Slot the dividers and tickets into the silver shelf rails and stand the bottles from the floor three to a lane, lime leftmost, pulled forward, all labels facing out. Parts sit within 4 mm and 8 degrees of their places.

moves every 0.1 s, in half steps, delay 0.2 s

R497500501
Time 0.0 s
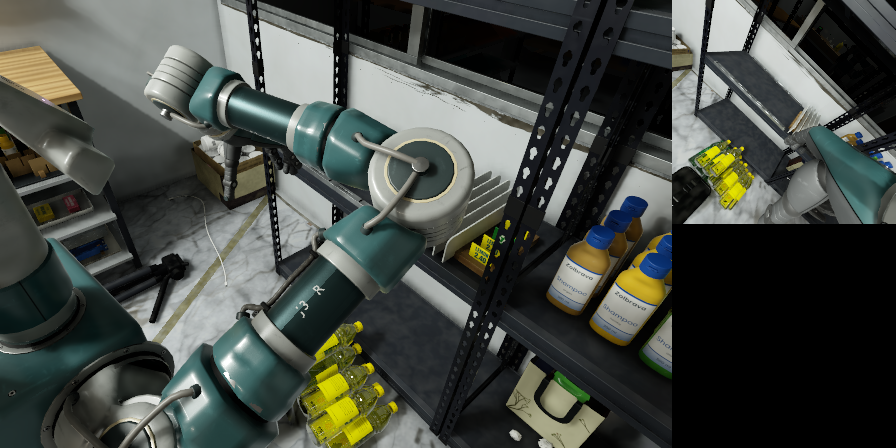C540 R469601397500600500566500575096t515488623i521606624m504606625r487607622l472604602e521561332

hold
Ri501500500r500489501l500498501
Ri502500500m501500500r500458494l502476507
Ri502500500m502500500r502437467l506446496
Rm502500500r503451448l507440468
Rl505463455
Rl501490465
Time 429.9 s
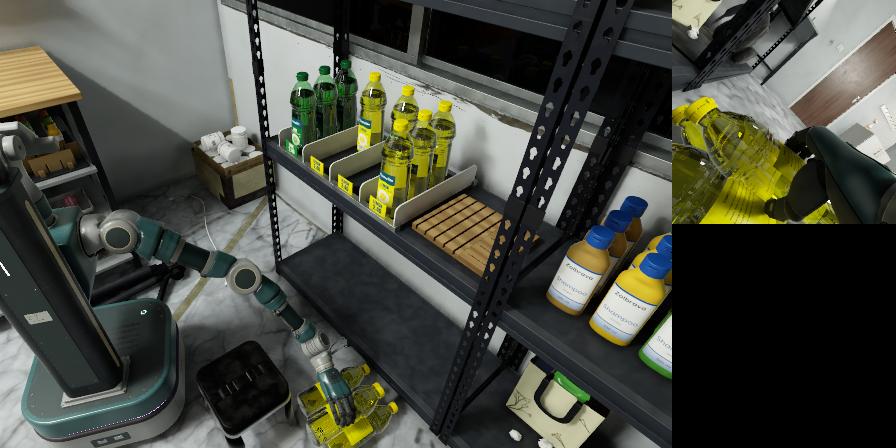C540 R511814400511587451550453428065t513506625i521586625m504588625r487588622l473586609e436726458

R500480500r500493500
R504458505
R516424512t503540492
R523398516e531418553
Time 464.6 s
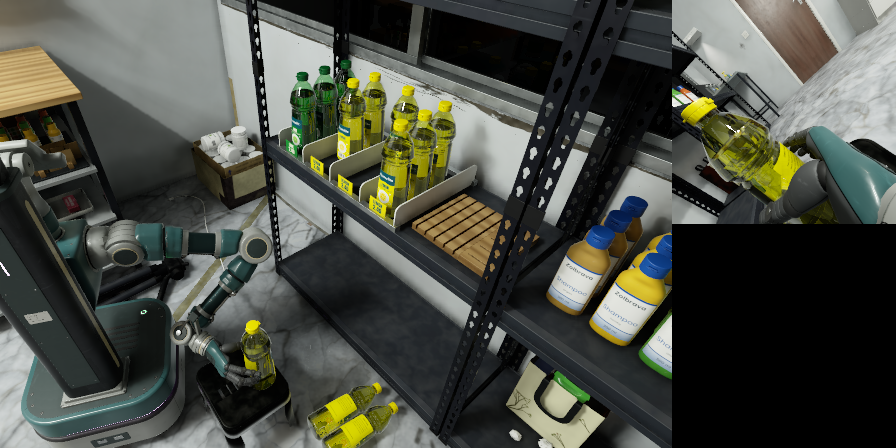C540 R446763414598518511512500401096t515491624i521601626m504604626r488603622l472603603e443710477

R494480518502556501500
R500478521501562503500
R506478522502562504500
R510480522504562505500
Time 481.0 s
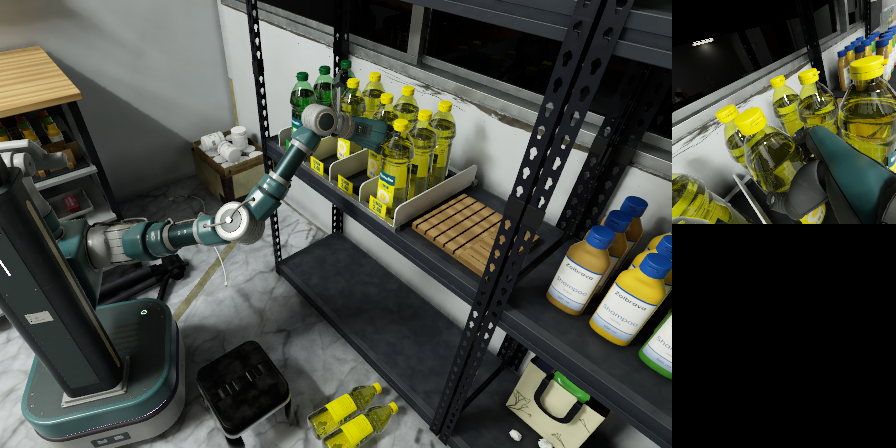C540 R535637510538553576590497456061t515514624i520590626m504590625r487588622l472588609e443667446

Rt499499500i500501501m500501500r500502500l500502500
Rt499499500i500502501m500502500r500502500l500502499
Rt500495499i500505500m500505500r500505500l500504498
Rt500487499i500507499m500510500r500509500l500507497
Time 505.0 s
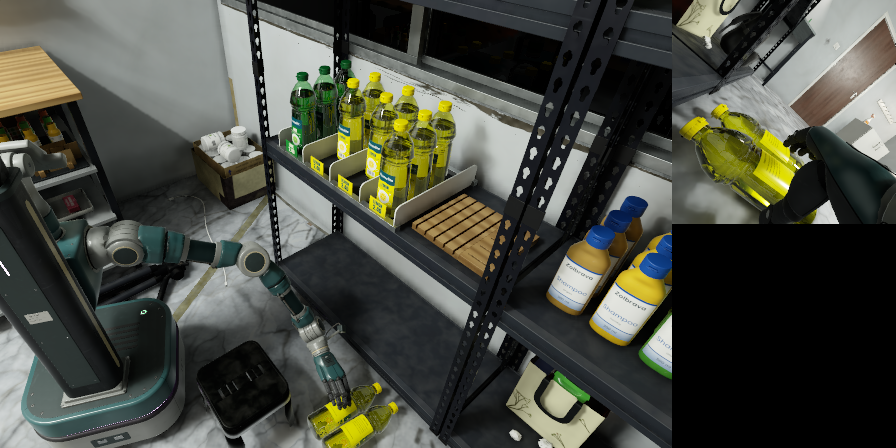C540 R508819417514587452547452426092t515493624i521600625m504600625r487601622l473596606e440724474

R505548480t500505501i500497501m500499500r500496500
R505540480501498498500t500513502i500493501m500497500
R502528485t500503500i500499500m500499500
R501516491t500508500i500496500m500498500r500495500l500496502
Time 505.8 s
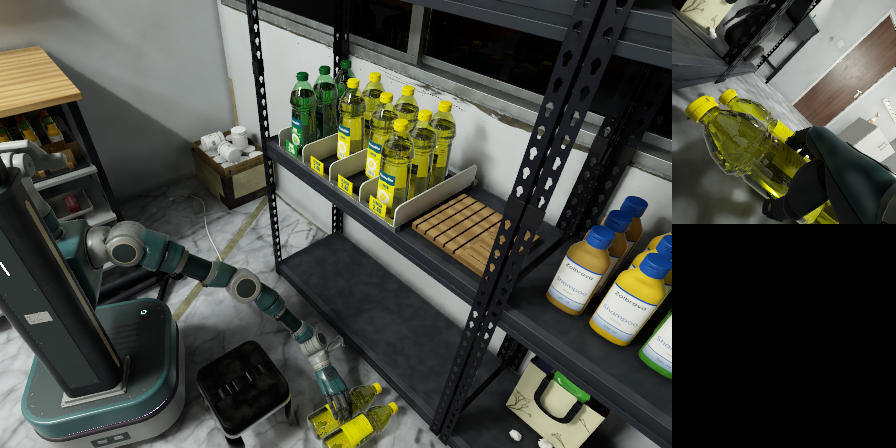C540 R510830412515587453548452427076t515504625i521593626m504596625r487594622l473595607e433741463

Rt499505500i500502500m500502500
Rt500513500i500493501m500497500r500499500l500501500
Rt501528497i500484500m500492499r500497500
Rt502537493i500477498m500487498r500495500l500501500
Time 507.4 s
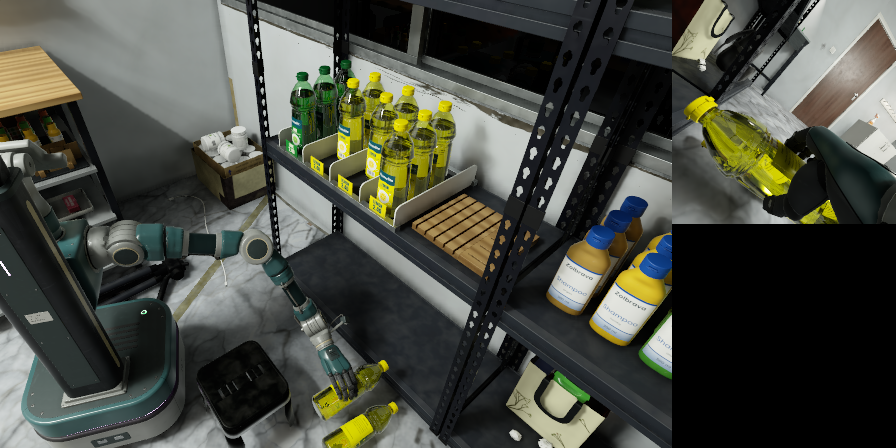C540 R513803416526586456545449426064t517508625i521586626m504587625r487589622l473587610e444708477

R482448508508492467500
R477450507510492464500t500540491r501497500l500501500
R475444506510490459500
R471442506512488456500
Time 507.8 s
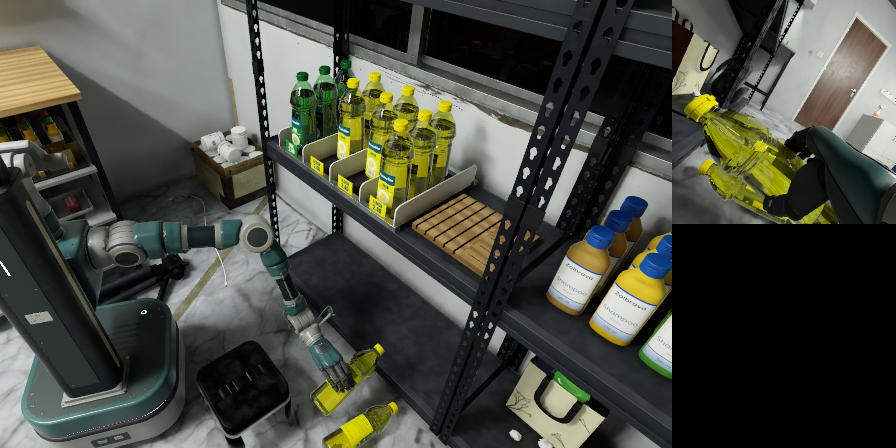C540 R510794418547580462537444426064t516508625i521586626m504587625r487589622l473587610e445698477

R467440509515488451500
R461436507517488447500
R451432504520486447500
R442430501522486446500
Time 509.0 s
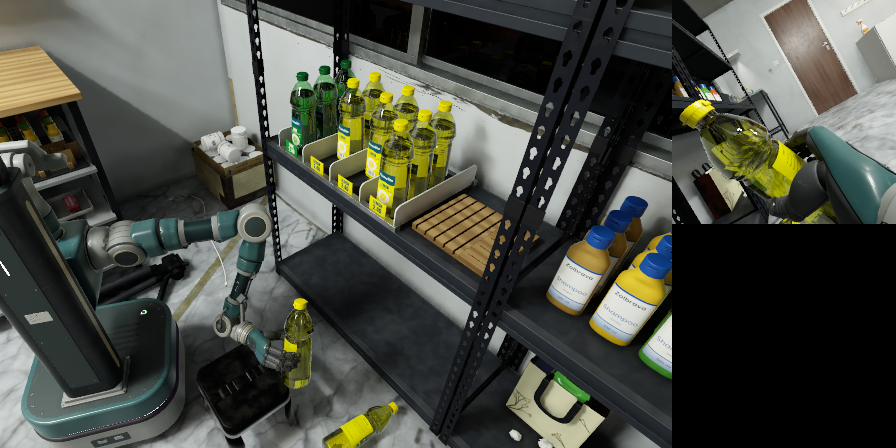C540 R473757418598521504510471405064t512508624i521586626m504588625r487590622l473588609e445690476

R427496483526494499500t508540491i500480498
R444508486520496498500
R464520490513498498500
R480524495505500499500
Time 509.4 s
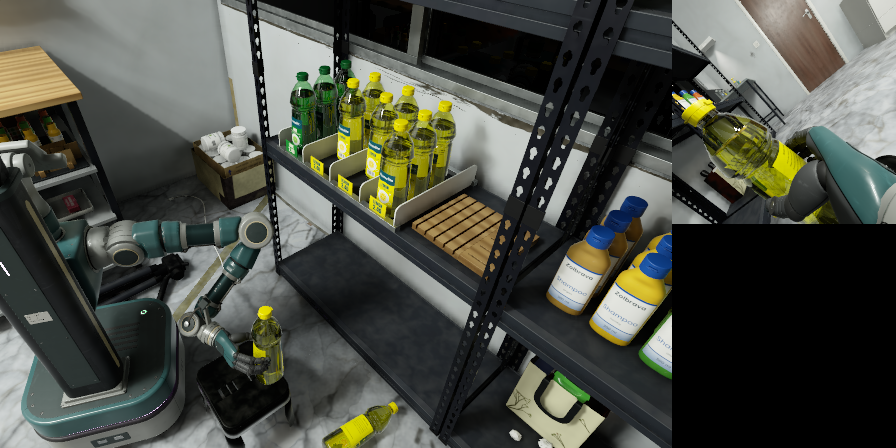C540 R453753415597517514515494401064t513508625i520586625m504588625r487589622l473588609e445699477

R491516499
R497504501501500498500
hold
hold
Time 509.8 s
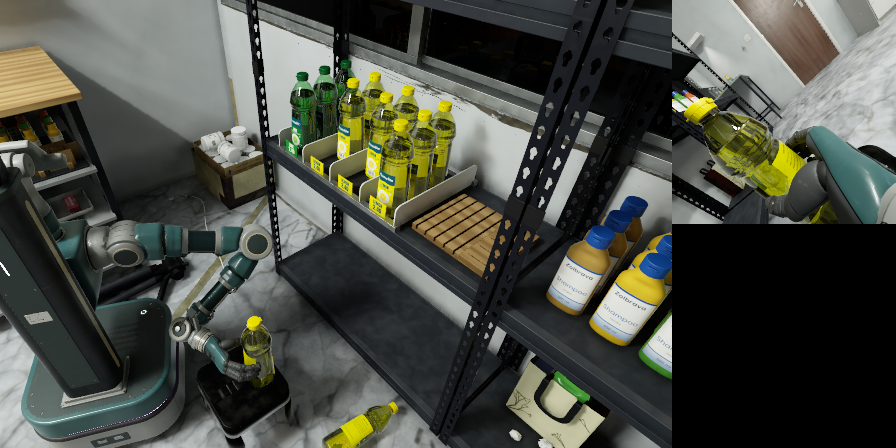C540 R448758414597516516516500401064t514509625i520587625m504588625r487589622l473588609e444709477

R496500502
R496506507499500497500
R495510509
R496512507501500498500
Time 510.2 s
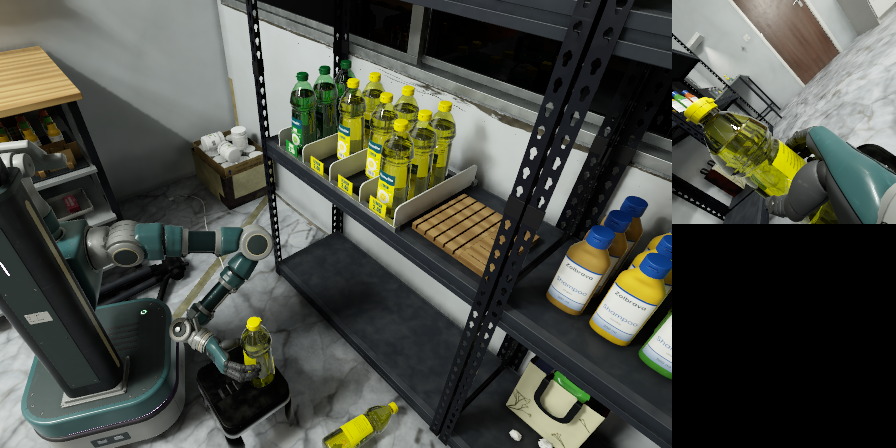C540 R448758414598515516516500401064t515509625i520587625m504588625r487589622l473588609e444710477

R496510502
R498508499
R500504500
R500506500t505530495i500484499m500491499r500497500
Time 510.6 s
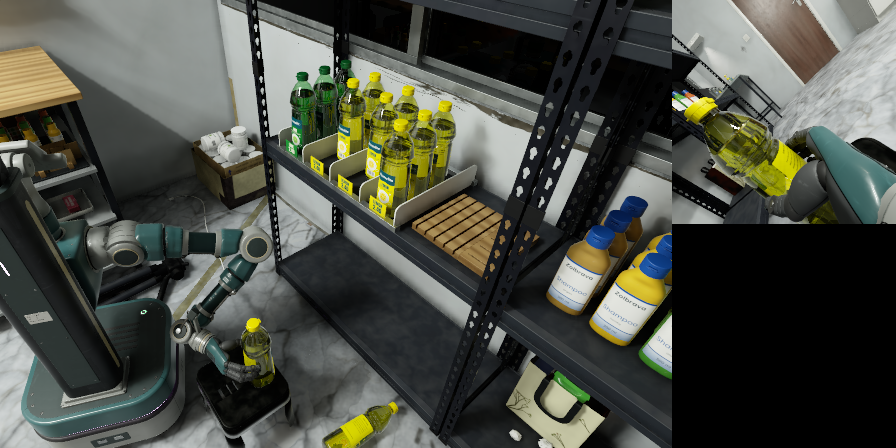C540 R448762415598514516517500401064t515509625i520587625m504588625r487589622l473588609e443713477

Rt502510500i500495500m500497500r500499500
Rt500499500i500501500m500501500r500501500
Rt500499500i500501500m501501500r500501500l500501500
Rt501500500i500502500m501502500r500502500l500502499
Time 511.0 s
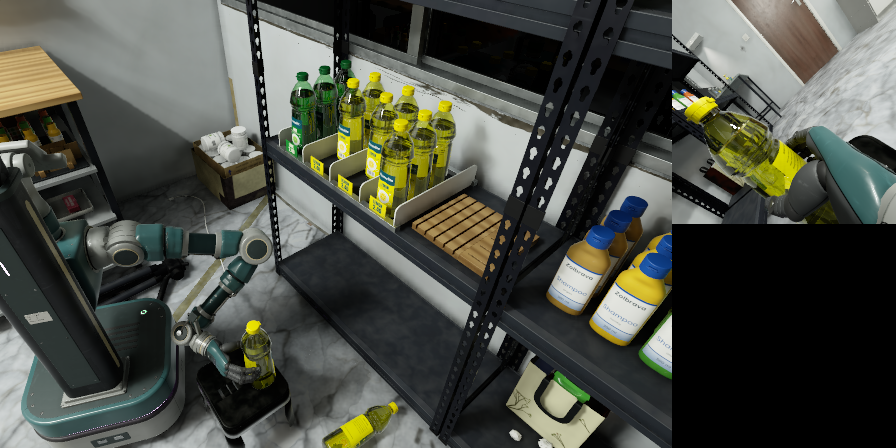C540 R448763415598514516516500401066t514507625i519588625m503589625r487590622l473588609e443714477

Rt502500500i500503500m500503500r500503500l500503499
Rt502497500i500505500m500506500r500506500l500506498
Rt502490499i501509500m500509500r500509500l500507497
Ri501506500m500506500r500506500l499507497
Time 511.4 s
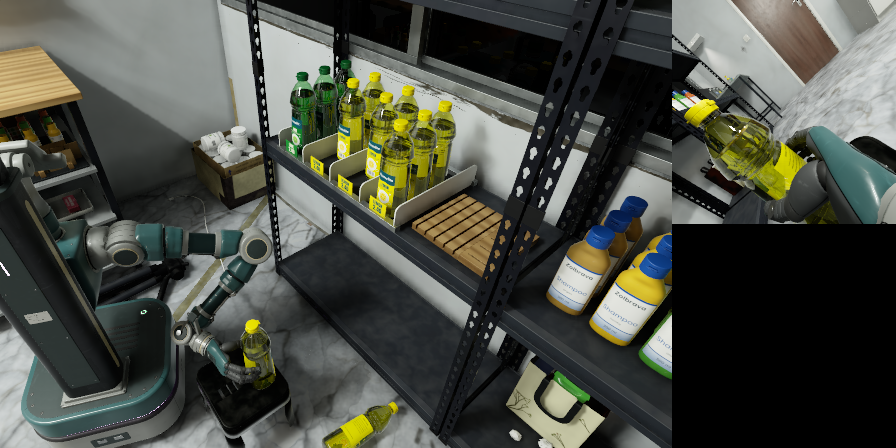C540 R448763415598514516517500401073t514503624i520591625m504592625r487593622l473589609e443713477

Rt501496500i501502500m500501500r500502500
R497500501500502500500t500498501i501501500m500501500r500502500l499506497
R489496498500510500500t500494500i500506500m500507500r501507500l499509496
R482492499500518500500t500493499i500508499m500508500l499509495
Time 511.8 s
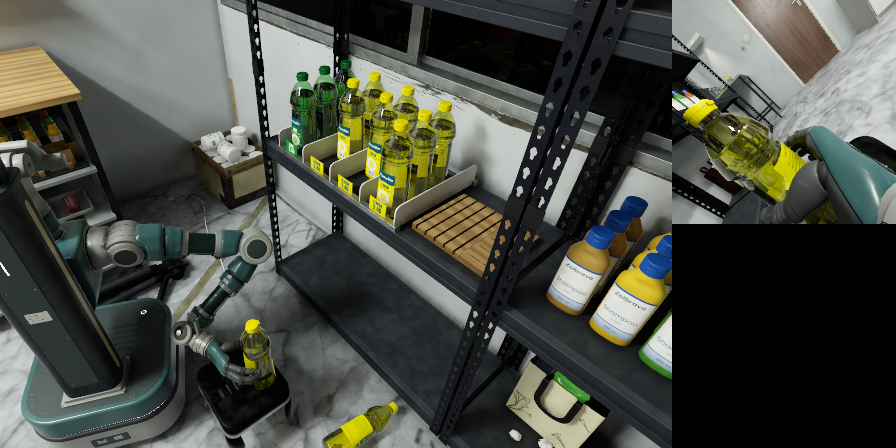C540 R448763415598514516516500401088t515495624i521597625m504598625r487599622l473595607e443713477

R482488503498530499500i500506499l499506497
R485488510498540499500l499504498
R492484514500548500500
R496482519502554501500
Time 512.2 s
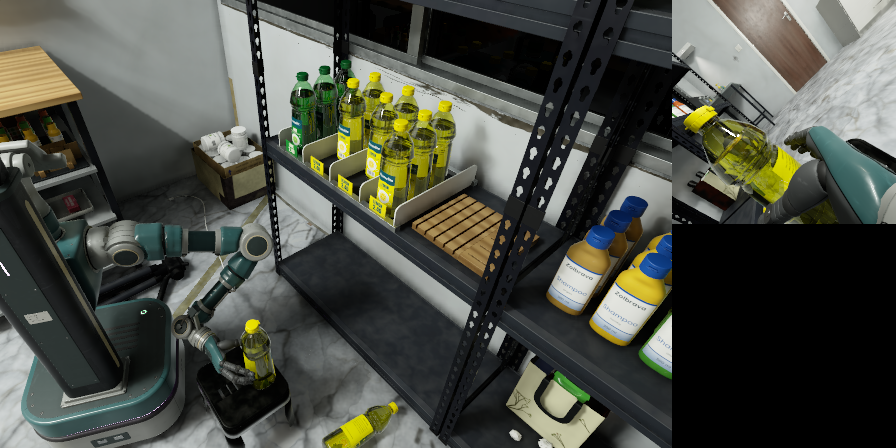C540 R445762415599514503503500400096t515489623i521605624m504605625r488606622l472602604e444708478

R501480522503558502500
R507482520502560504500
R509482519504560505500
R512482519506560506500e492428458
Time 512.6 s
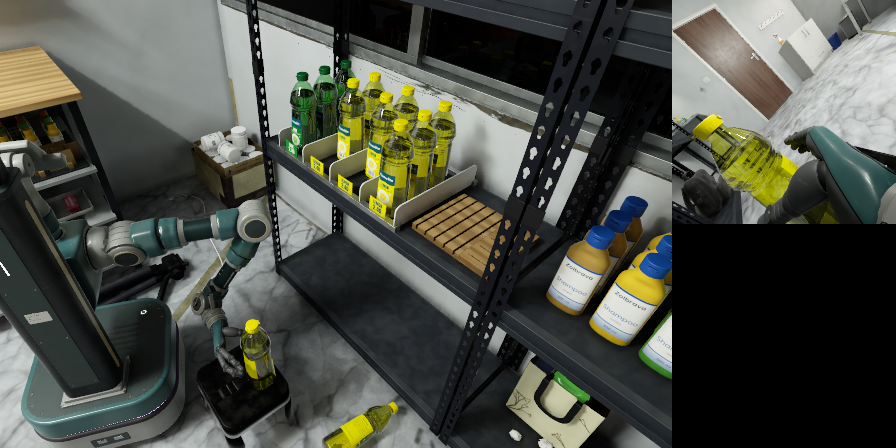C540 R444758417592515465464500407096t515488623i521605624m504606625r488606622l472604602e445686476

R516482516506560506500
R517484515508560507500
R518486513509558505500
R517488510511558504500
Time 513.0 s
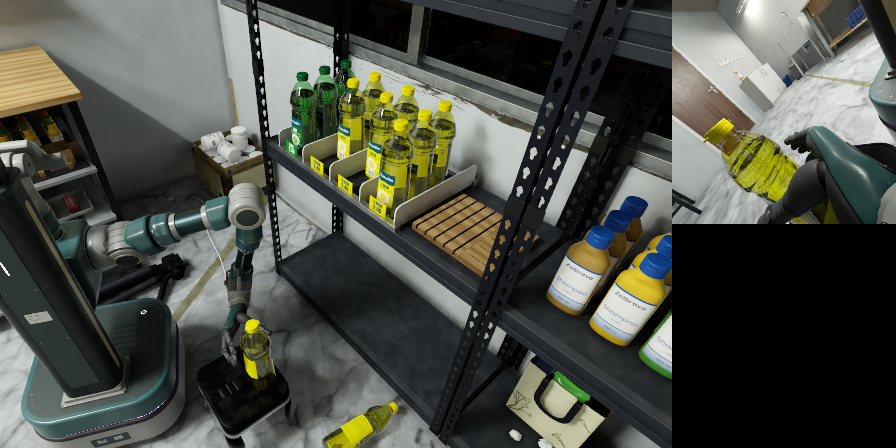C540 R446754420562522425423501436096t515488623i521605624m504606625r488606622l472604602e443666466

R519490507514558504500e499490469
R520492505516558505500
R520494502517558503500
R521496500518556501500
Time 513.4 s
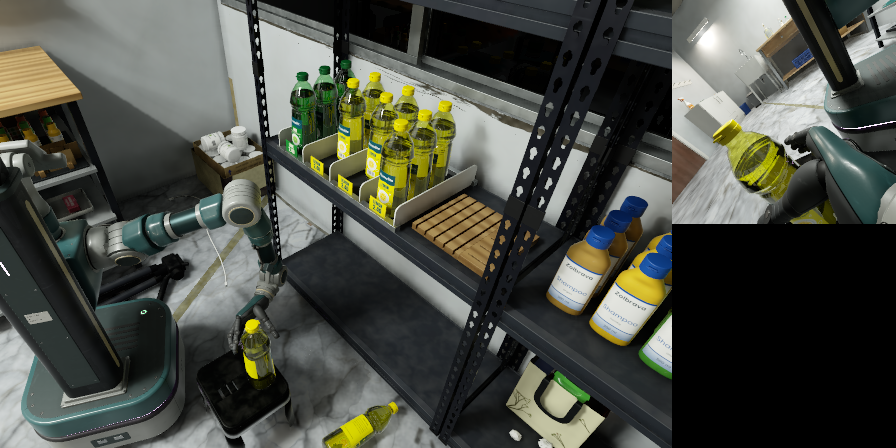C540 R448752421529530409404502471096t515488623i521605624m504606625r488606622l472604602e442663461

R520496498520556498500e506514471
R516496496521556496500e505514464
R516494493521552496500e505516464
R514496492518546497500
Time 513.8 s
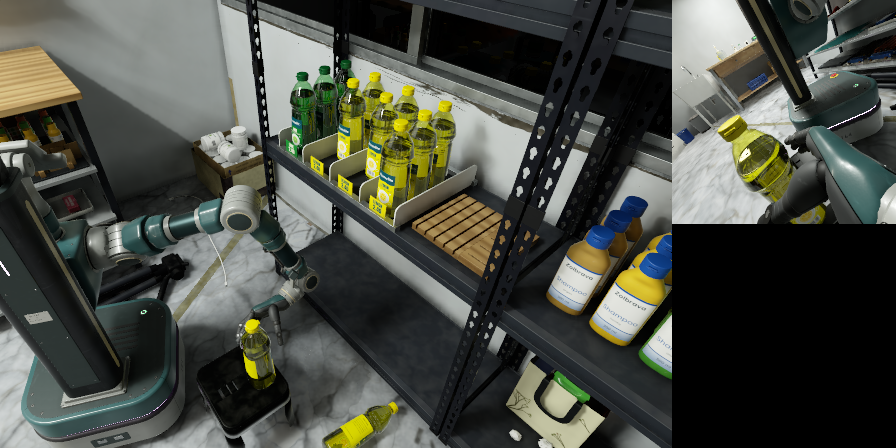C540 R451752421488543411401502514096t515488623i521605624m504606625r488606622l472604602e443664456

R510496492514536496500
R506496494511524497500
R502498497506512497500
R498500499501504498500
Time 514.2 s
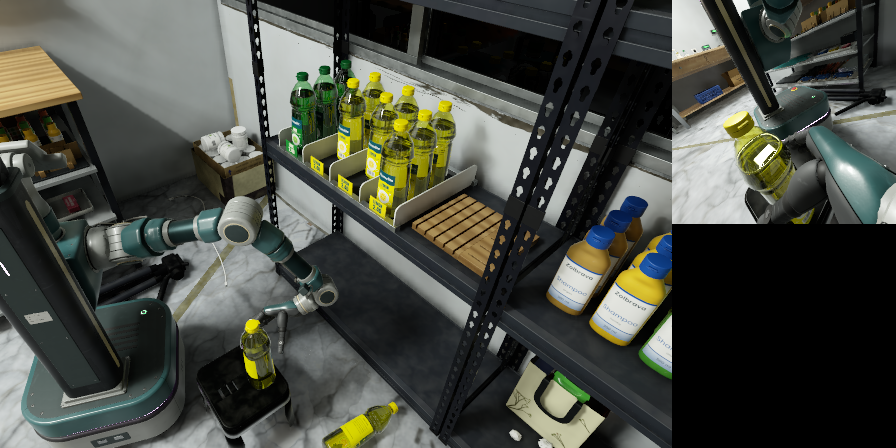C540 R453752420459556428413500549096t515488623i521605624m504606625r488606622l472604602e443667447

hold
hold
R491500495t500502501i500497501m500497500r500498500l500498501
R484500488t500508501i500495501m500495500r500492500l501494503
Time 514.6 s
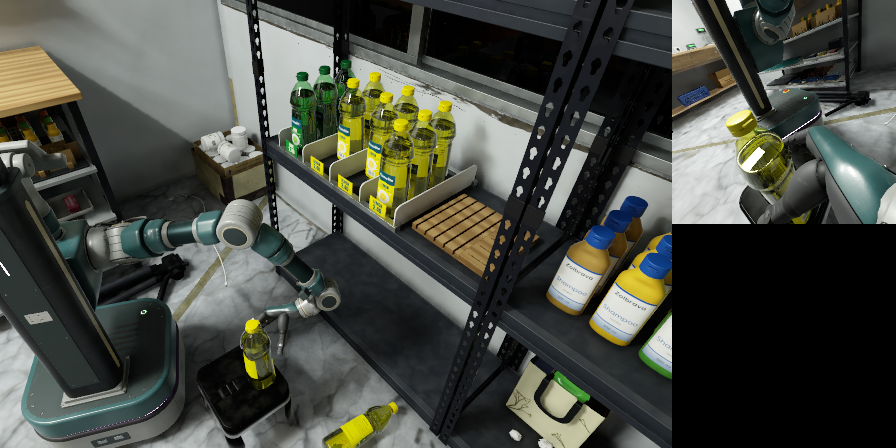C540 R453752419457558430415500552096t515488623i521605624m504606625r488606622l472604602e443667446

R483500485t500506501i500495501m500495500r500491500l500493504
R486502487t500507501i500495500m500493500r499495500l500494503
R492500493t500510501i500495499m500489500r499493500l500494503
Rt500509500i501508498m500488500r500489500l500492503
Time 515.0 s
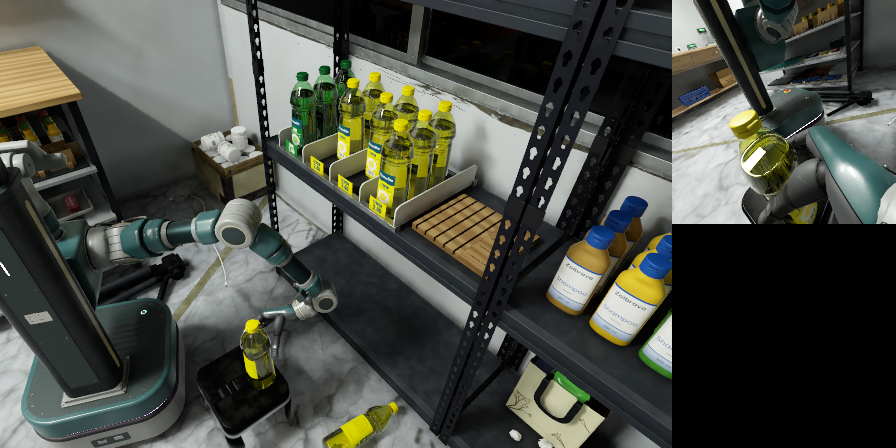C540 R451752417458558430415500552092t515493624i521598627m504601625r488599622l472599605e443666446

Rt500494498m500488500r500489500l500492502
Rt500489498i500508498m500488500r500489500l500492501
Rt500504500i500496501m500499500r500502500l500502500
Rt501526501i499487503m500496500
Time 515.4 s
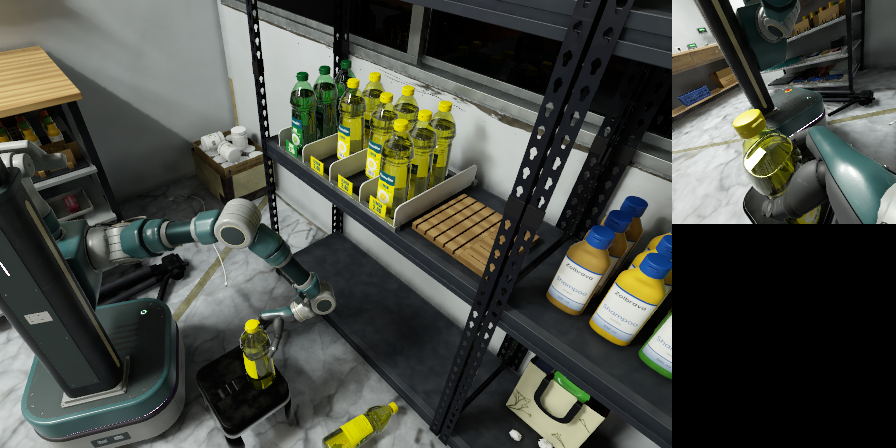C540 R450752416458558430415500552083t515497625i521603625m504588625r487587622l472588609e443666445

Rt502541497i499482502m500493498
Rt502536495i500483501m500490498
Rt501535493i500485499m501489498r500499500
Rr500498500l500499500
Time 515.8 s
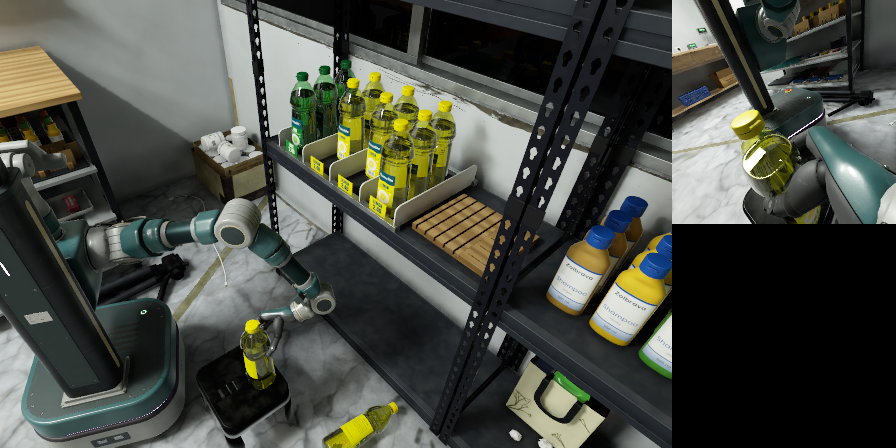C540 R450752417458558430415500552065t516509625i520591628m504586625r487590622l472590609e443666445

Rt502534493i500486499m500487499r500497500l500498500
R497494501t502532493i500484499m500482498r500495500l500497500
R497468501
R500442504500498500500
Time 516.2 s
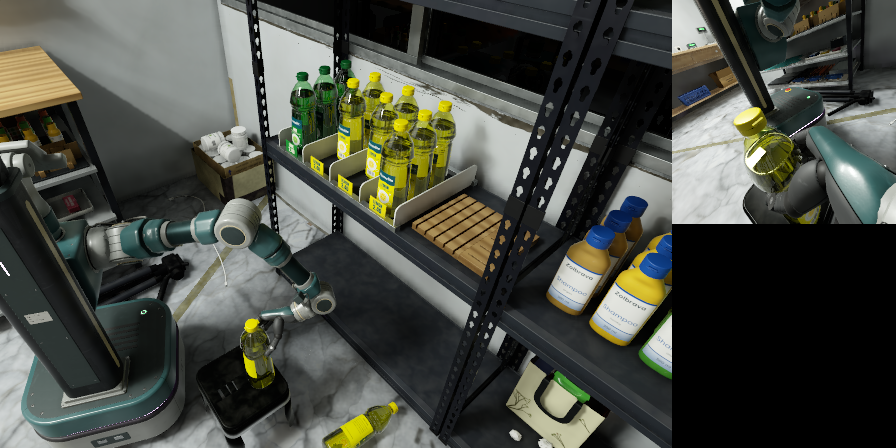C540 R450753416458558430415501552061t516513625i520589627m504589625r487588622l473586610e443666445

R506426522500488500500t504533492i501485499r500495499e483454506
R514432548499474502500e485460521
R523472571499458502500e498484543
R527514588500446500500e511512557
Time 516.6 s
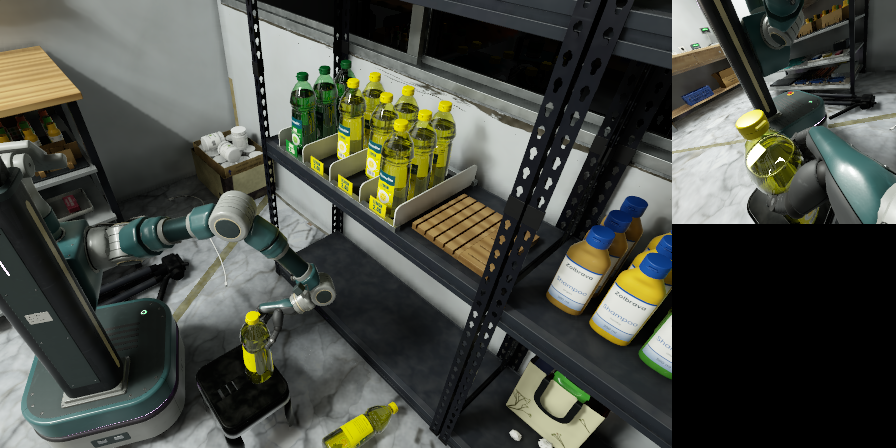C540 R451743418461559429413500549060t513512625i520588627m503587625r487585622l474583611e440658445

R529536593500440500500e515528557
R527538588500438500500e515534553
R526540582500438500500t505534492i500486499m502483497r500498500l499503498e515538546
R525540580500438500500
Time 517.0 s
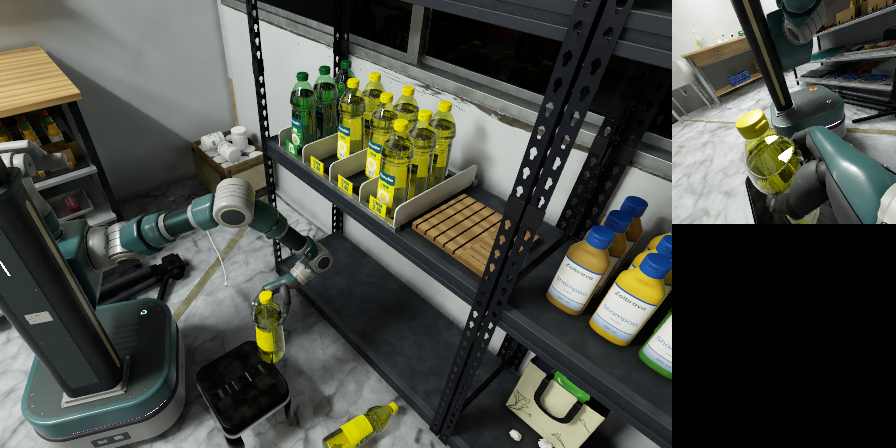C540 R460745438495558419400500507060t513512625i520587627m502587625r487584621l474583611e441659458

R524538579500438500500
R523538576500438500500
R522536573500438500500
R521534570500438500500
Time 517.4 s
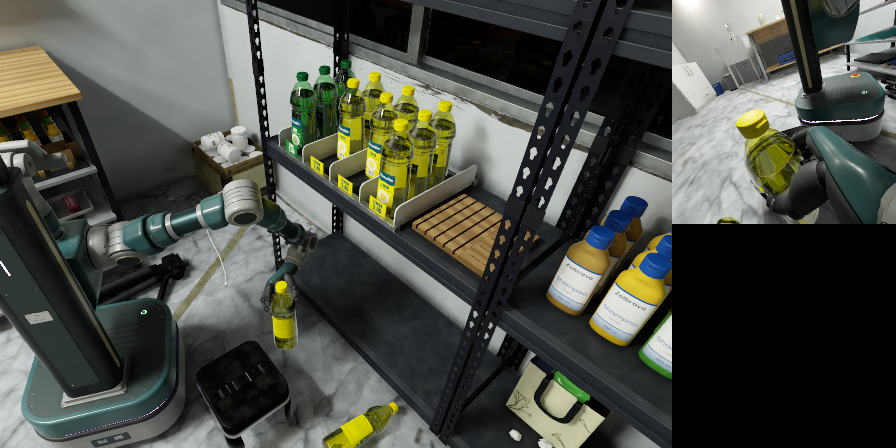C540 R467755455532558425408500461060t514512625i520587626m503587625r487584621l474582611e443667467

R519528571500438500500t506533493r500497500l499504498
R515522574500438500500
R509514575500438500500
R504504576500438500500r500499500
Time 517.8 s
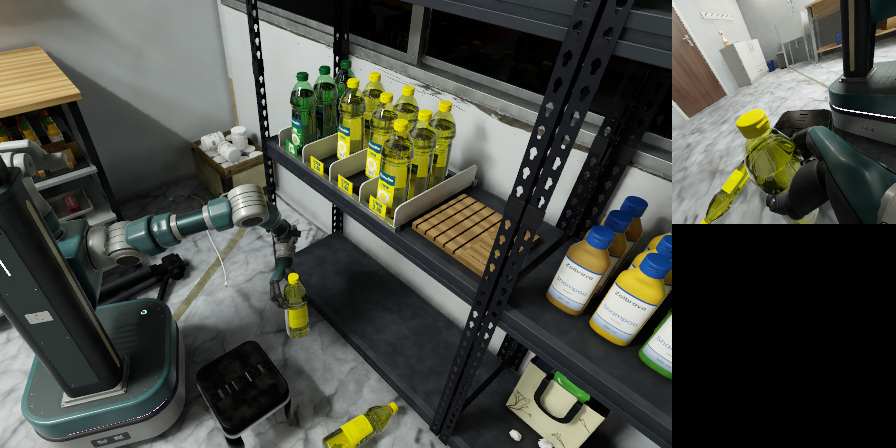C540 R473763472562558447436500423060t515512625i520587626m503587625r487584621l474583611e444674472

R497492577501438498500
R489482579501438498500e501508503
R480468581500438500500e501500494
R472456583500438500500e499488495
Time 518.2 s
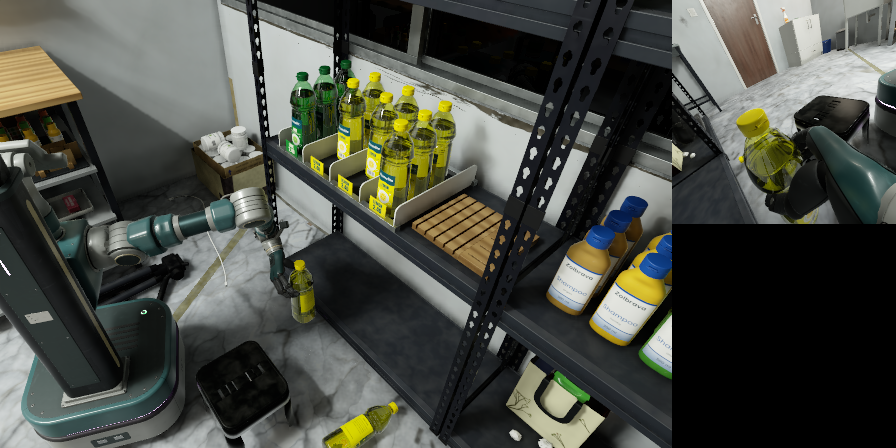C540 R475764490579558481477500403060t515512625i520588626m503587625r487584621l474583611e444676474

R463440583501440498500
R456430579501442498500
R450422573500446500500
R447416566500452500500
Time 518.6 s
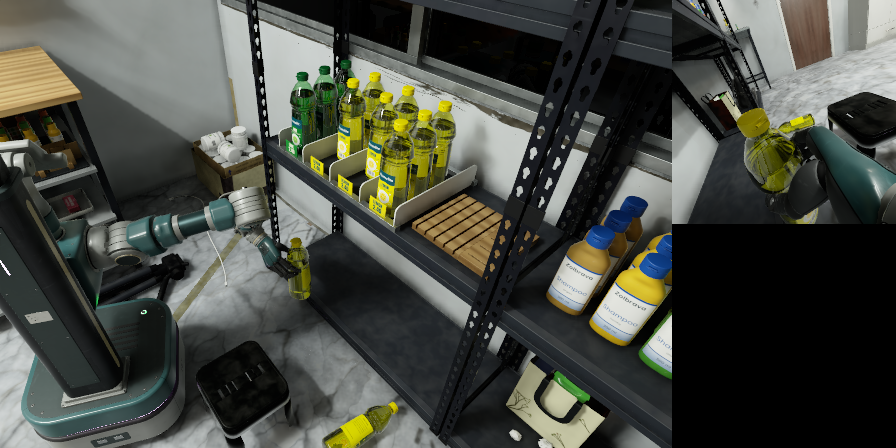C540 R469755510579558518523500403060t515512625i520588626m503587625r487584621l474583611e444672473

R445412563502456501500
R442410559503458499500t503534493r500498500
R441408553501462498500e486460487
R441408549501464498500e478448490
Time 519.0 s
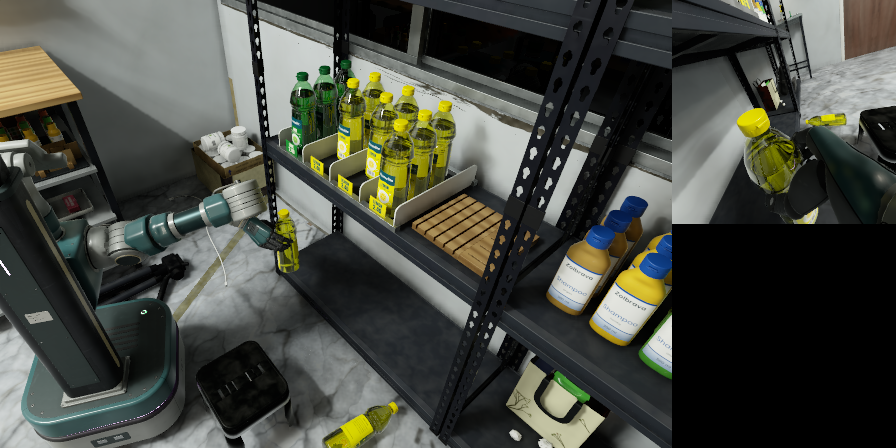C540 R457737526567559545556500417060t515512625i520588626m503587625r487584621l474583611e442664469

R440406546500466500500e471438490
R437406544502466501500e474448485
R437402544503466499500e482462480
R439402541503468499500e485472478
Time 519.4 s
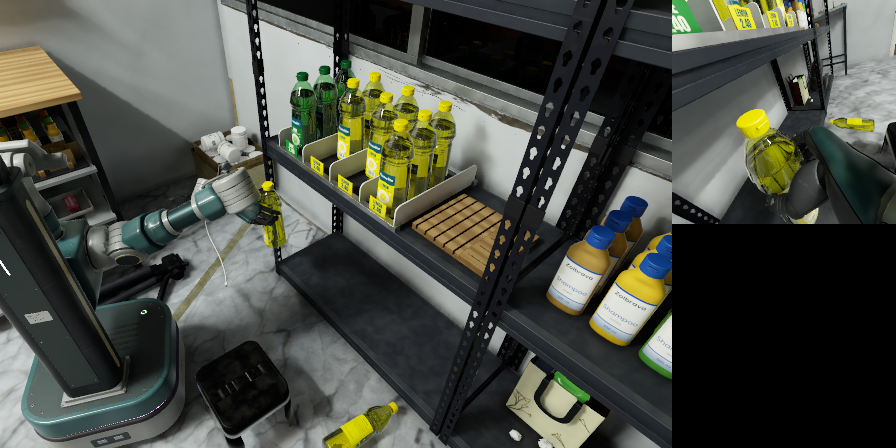C540 R444718537553559561575499434060t514512625i520587626m503587625r487584621l474583611e437652466

R441398537502468501500e486476473
R444396537502468501500e488478472
R447392531503468499500e487480471
R452388527501470498500
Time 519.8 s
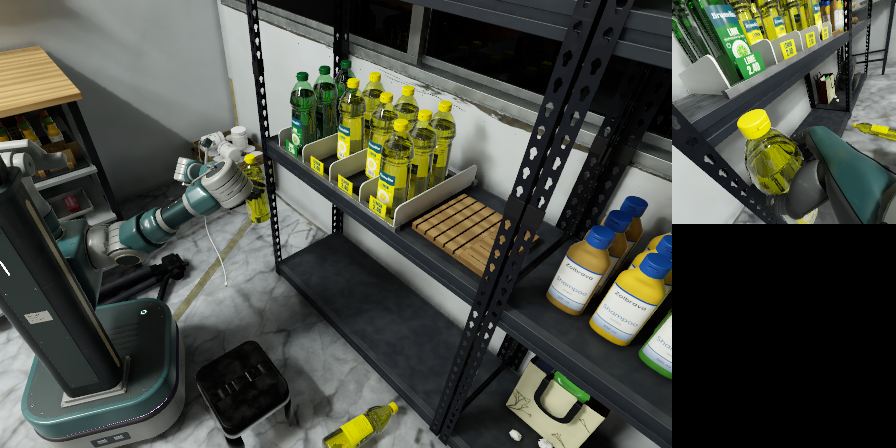C540 R432701546539559571588500452060t514512625i520587626m503587625r487584621l474583611e435648462

R457384521500470500500
R463380516502472501500
R476376502503474499500t506534492e504506470
R490376489503478499500
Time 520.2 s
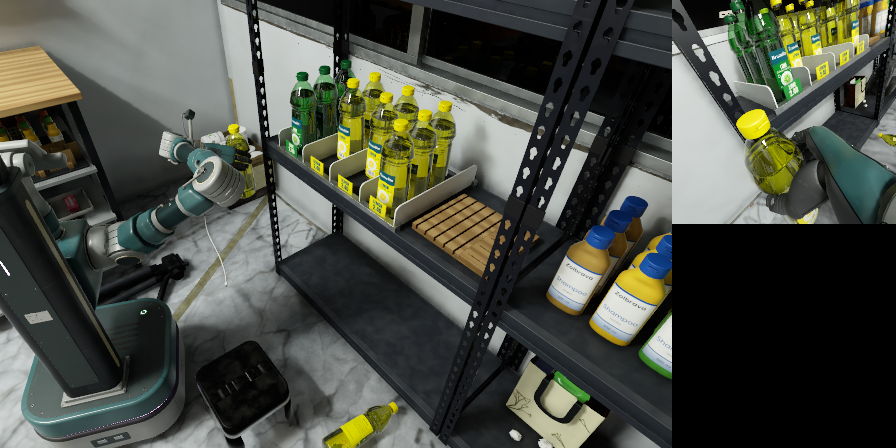C540 R420675553520559578597500475060t514512625i520587626m503587625r487584621l474584611e431643455

R510384471502484501500
R527390453503490499500
R545404438
R559420428501502498500
